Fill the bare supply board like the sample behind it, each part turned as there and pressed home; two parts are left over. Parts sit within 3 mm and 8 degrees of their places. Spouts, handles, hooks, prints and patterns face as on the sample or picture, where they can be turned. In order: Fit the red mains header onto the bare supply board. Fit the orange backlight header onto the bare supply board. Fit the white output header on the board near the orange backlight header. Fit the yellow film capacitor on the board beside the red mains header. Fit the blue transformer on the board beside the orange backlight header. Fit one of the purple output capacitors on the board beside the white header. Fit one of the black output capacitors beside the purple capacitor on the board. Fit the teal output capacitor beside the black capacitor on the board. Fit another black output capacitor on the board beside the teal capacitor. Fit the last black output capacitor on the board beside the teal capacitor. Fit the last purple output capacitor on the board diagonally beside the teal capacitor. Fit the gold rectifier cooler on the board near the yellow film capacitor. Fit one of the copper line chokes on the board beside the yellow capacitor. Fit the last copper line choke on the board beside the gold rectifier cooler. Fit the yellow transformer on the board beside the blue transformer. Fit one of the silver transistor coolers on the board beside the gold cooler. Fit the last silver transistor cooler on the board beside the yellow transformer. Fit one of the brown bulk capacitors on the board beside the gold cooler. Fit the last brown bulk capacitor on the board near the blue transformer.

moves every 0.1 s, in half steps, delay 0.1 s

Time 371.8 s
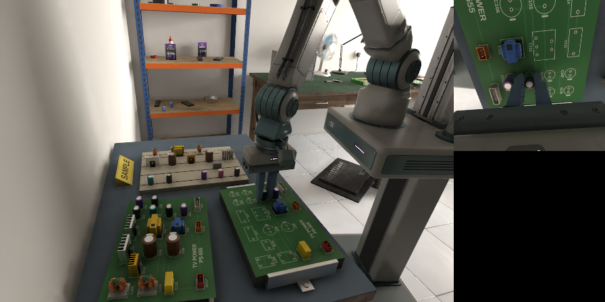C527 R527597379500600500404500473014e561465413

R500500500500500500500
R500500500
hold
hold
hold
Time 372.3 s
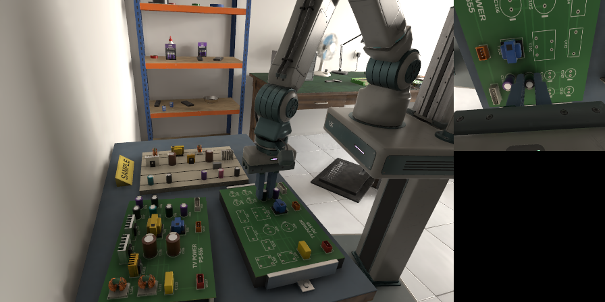C527 R527597379500600500404500473014e561465413

hold
hold
R500498500
hold
hold
R500498500500500500510
R500498500500500500507
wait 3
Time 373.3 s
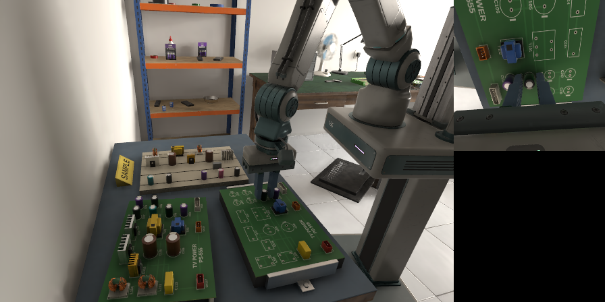C527 R527597379500600500404500473021e561464413

R501500501
hold
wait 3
R500484500
R500458500
R482446505500514500500
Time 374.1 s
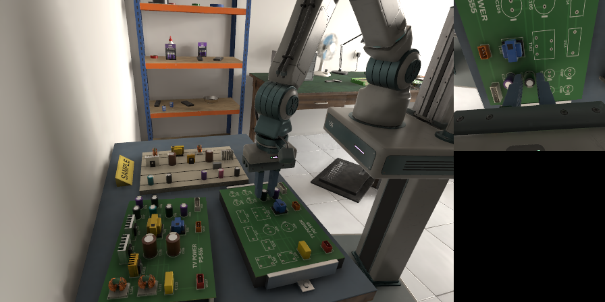C527 R527593379500600500404500473021e563462415

R451454511500540500500
R421474519500556500506
R404488522500560500500
R399496525499558499500
R396500525500556500500
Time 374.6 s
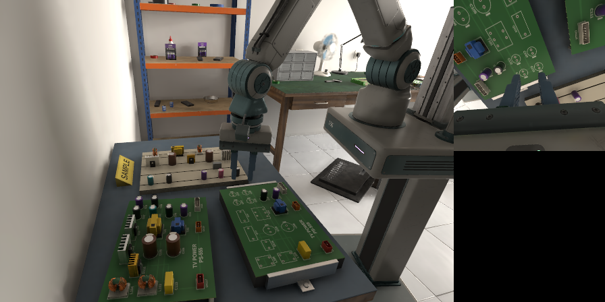C527 R508586383501600500402501517027e559465417

R396502525500554500500
R397500524499554501500
R397500524499556501500
R397500524500556500500
R397502524500556500500
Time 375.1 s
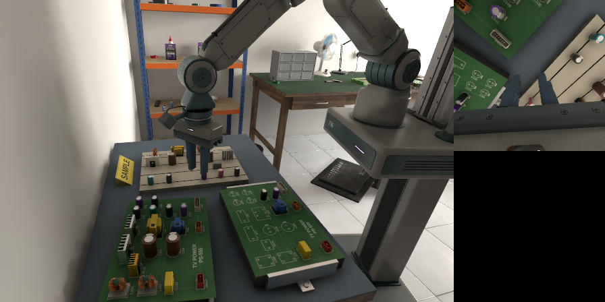C527 R480587389501600500422501563027e547478417

R397502524501556501500
R397508524500556503500
R399518523499554501500
R416530519499550501500
R442540514500544503500
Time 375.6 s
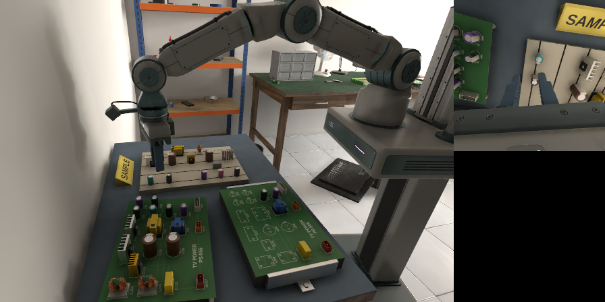C527 R455591395501600500461501592027e535505419

R470532505500532503500
R487516502500516500500
hold
hold
hold
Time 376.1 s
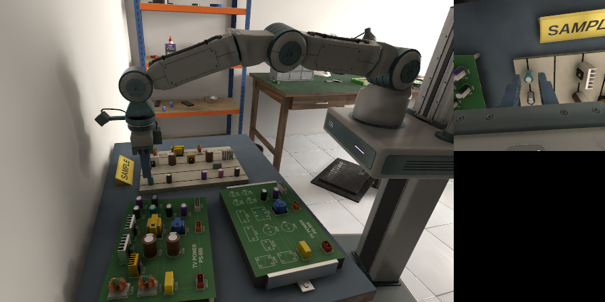C527 R451595395501600500475501597027e533515420

R506502500
R511508500499500501500
R510516498
R504524498
R500528500
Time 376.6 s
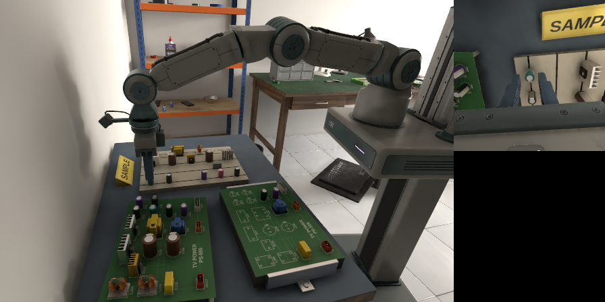C527 R453598395500600499475501597027e533512419

R500522500
R500510500
R500504500500500500473
hold
hold
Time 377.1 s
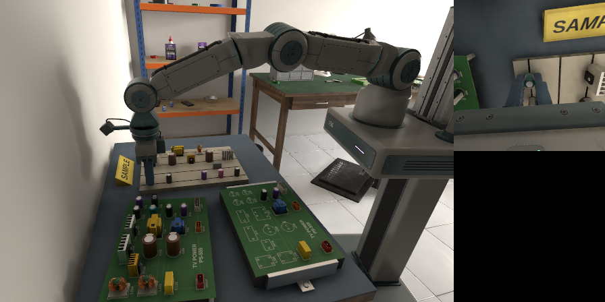C527 R453601395500600499475501597014e533515419

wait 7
R501496501500498500500
R501472501500492500500
R507444498500482500500
R534428491500462500500
R569434480501444499500
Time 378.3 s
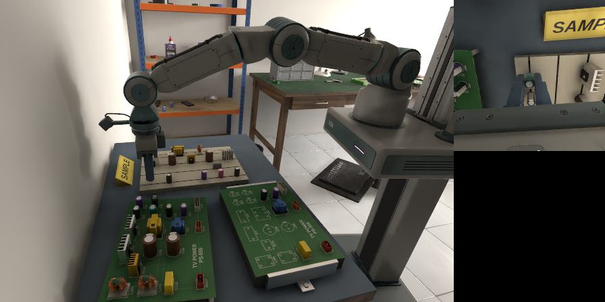C527 R454594395500600499466501594014e535504419

R593450472500434500500
R604468469501432499500e558390486
R607486469501432499500
R608494467501434499500
R608500467500434500500
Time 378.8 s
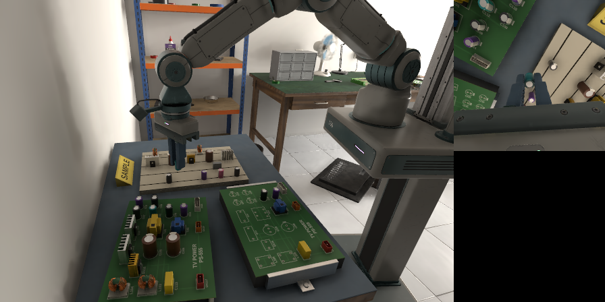C527 R479584388500600500419500559014e549477417

R609500469500434500500
R609500469501432499500
R608502467501432499500
R604512469501434499500
R595526472500438500500
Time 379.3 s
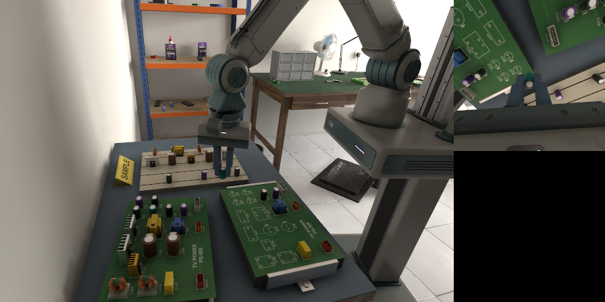C527 R507585380500600500400500502014e560464417

R566542480500454500500
R534552491500474500500
R511538497
R501514499499498499500
hold
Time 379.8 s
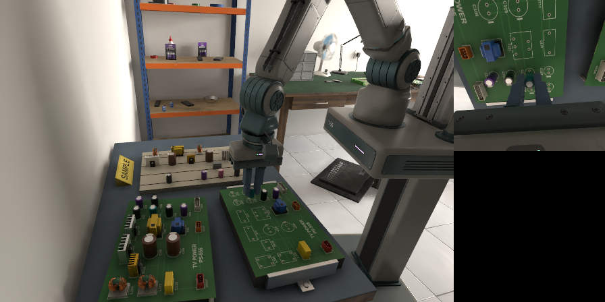C527 R519594377500600500403500474014e559466414

hold
hold
hold
R500502500
R500506500
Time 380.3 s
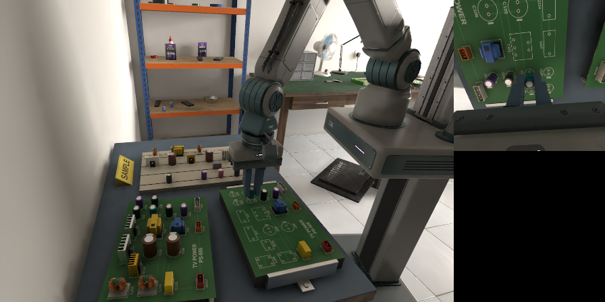C527 R519594377500600500403500474014e559466414

R500510500500498500500
R499510501
R499510501
R500510500
R500512500
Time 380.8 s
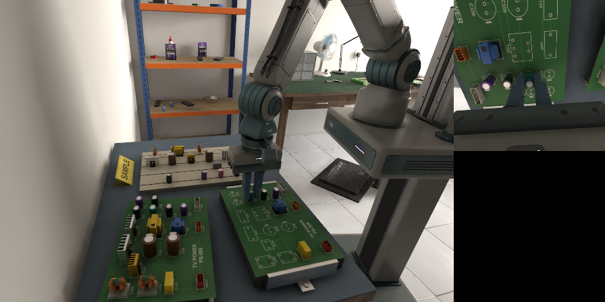C527 R519597377501600500404500473014e558468414

R500512500
R500516500
R500520500
R500500500
hold
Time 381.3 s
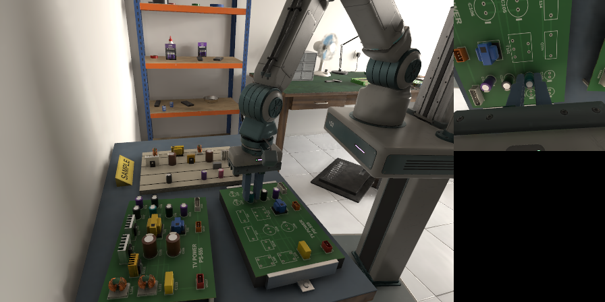C527 R519597377500600500404500473014e558468414

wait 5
R500498500
hold
hold
R500498500500500500510
R500498500500500500507
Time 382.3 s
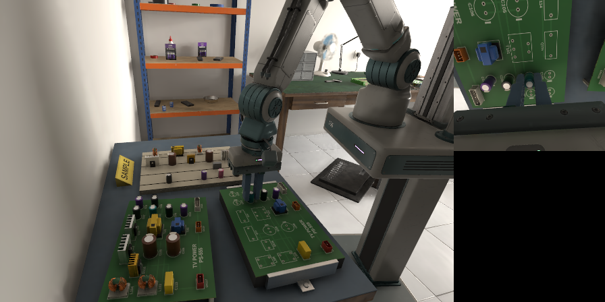C527 R519597377500600500404500473017e558468414

hold
hold
hold
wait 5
R499484501
R499458501
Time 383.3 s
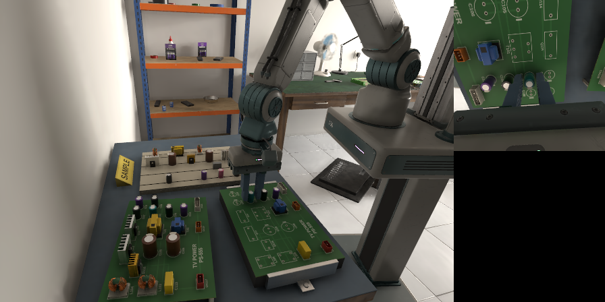C527 R519596377500600500404500473021e558467414

R485444507500518500500
R455454518500548500500
R424474530501570499506
R405490539501578499500
R396498542500578500500
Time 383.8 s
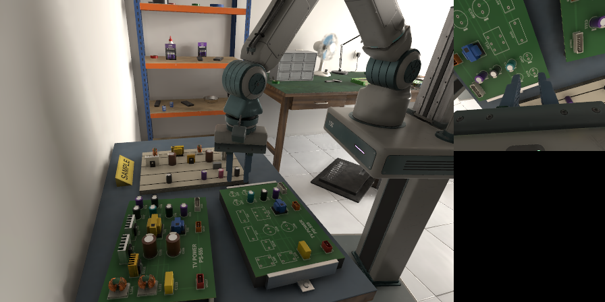C527 R505586382501600500401501516027e558466417

R392500544500576500500
R392500544500574500500
R394502543499574501500
R395508541499576501500
R398518541500576500500
